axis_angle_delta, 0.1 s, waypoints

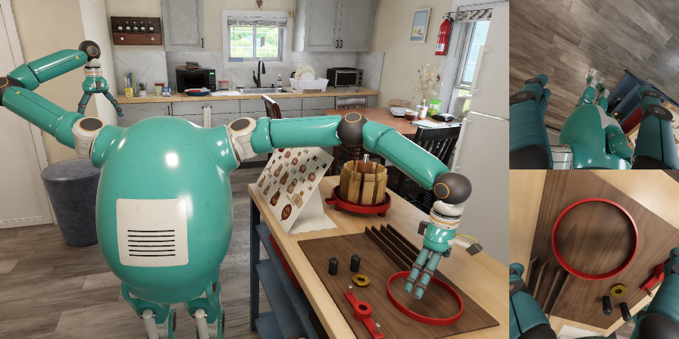R -300 -685 80, 0 0 -100, -67 74 0, 126, tips 0 -102 126, 12 102 129, -12 101 129. L 323 324 338, 0 0 -100, 64 -77 0, 126, tips 0 75 145, 12 -74 147, -12 -74 147. Base. Camera -942 -246 605, 93 -2 -36, -2 -100 1

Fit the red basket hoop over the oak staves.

right position: 0.1 0.2 -3.3; rotation: -0.70 0.70 0.14 0.2; thumb: 0.0 0.0 0.0; index: 0.0 0.0 0.0; middle: 0.0 0.1 -0.1
left position: 0.0 0.0 0.0
base: 0.0 0.0 0.0
